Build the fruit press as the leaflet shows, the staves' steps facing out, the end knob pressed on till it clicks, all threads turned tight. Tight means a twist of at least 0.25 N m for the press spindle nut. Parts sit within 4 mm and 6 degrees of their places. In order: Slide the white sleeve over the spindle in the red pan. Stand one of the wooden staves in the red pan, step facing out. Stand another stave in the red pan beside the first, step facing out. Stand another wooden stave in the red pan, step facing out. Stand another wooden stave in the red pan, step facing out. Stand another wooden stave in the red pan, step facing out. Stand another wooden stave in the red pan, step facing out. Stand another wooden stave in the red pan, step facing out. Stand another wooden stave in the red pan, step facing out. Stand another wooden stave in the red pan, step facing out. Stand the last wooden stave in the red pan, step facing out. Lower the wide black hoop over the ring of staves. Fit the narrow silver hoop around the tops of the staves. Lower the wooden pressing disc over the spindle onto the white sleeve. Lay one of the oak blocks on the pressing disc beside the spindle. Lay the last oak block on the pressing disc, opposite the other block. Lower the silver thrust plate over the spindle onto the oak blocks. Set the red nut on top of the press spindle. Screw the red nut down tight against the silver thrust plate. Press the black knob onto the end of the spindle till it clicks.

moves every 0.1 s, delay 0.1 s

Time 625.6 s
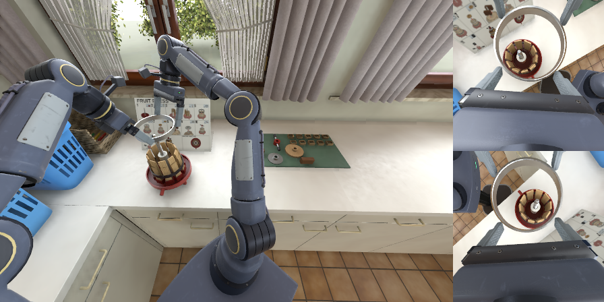C546 R436584370478591466416500555110e508556343 L421584347522591534584500446110e422553253 E448546

hold
hold
hold
hold
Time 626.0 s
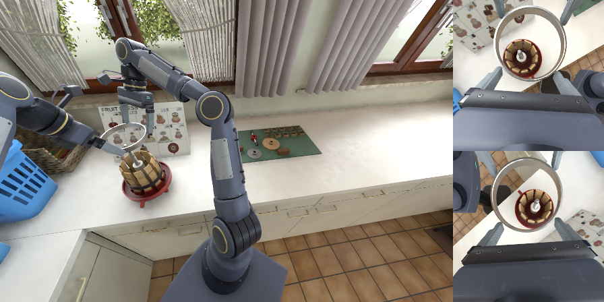C546 R420584361482591463410500544110e494556343 L408584337518591537590500456110e420553243 E441546

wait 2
R496506495 L501507503
R493516497 L497517505
R488532499 L492531507
R485542500498500501500 L490542508
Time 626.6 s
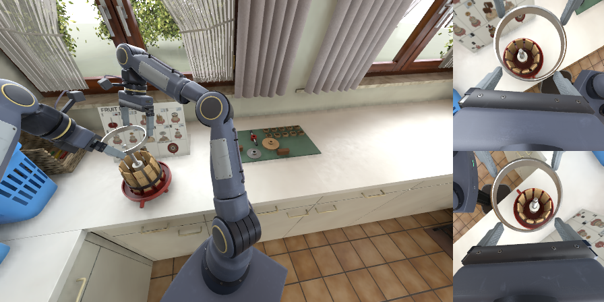C546 R418589362482591464410500544110e494556344 L406589338518591537590500456110e419553243 E441546

R487545499 L491546507502501499500
R491544497499500501500 L495544505
R495534495 L499534503
R497524494 L502523502
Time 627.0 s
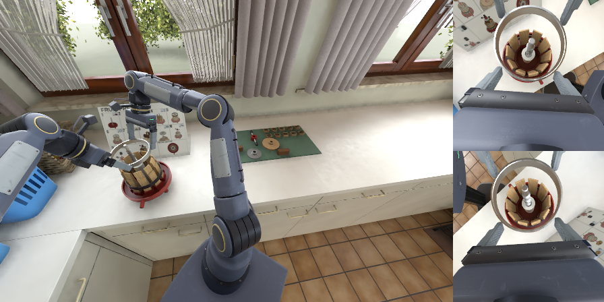C546 R414608363482591463411500545110e494561347 L402608339519591537589500455110e414556242 E441546

R498514494 L503513502
R499508494 L503507501
L503503501
hold
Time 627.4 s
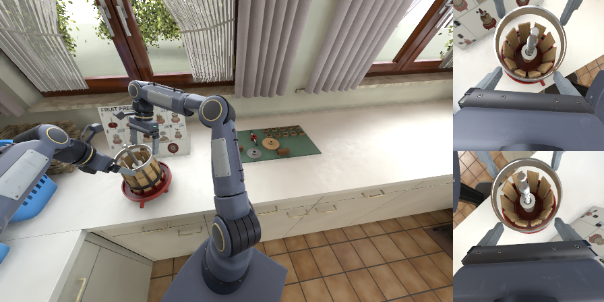C546 R414614363481591463411500545110e495562349 L402615340519591537589500455110e412557242 E441546

R498498494
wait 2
R497500493 L502499501
R497502493 L502502500
R497505493 L502505500
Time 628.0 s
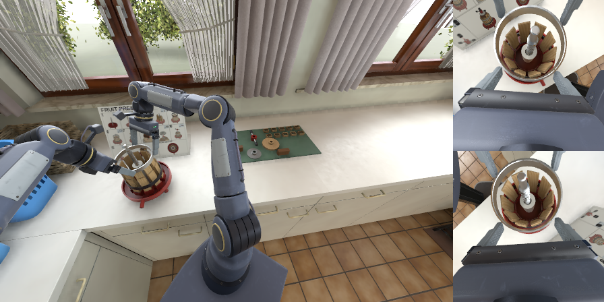C546 R414615363481591463411500545110e495562349 L402615339518591537589500455110e412557242 E441546

R498507493 L502506501
R498509494 L503508501
R499511494 L503509501
R498512494 L503511502
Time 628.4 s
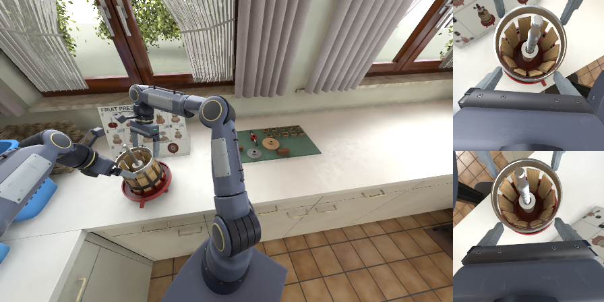C546 R414618363481591463411500545110e495563350 L401619339518591537590500455110e412558242 E441546

R499512494 L503512502
R498510494 L503510502
R498507494 L503506501
L503502501
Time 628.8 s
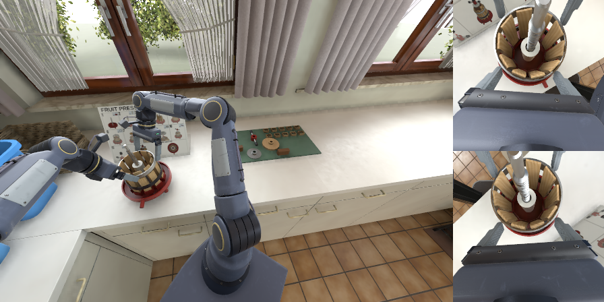C546 R414624363481591463411500545110e495564350 L401624339518591537589500455110e411559242 E441546

hold
hold
R501499499 L501499497
R504498506499500501490 L498499491
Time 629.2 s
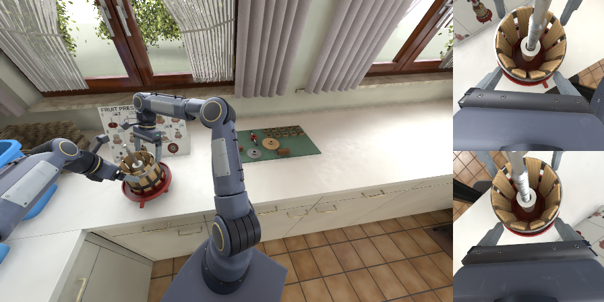C546 R414625363482591463411500545110e495564351 L401625339519591537590500456110e410559242 E441546

R511494518500500500490 L493496484
R520491527501500500460 L491493479
R535493533503501499460 L492492481
R550496536505503498460e527496500 L493493483
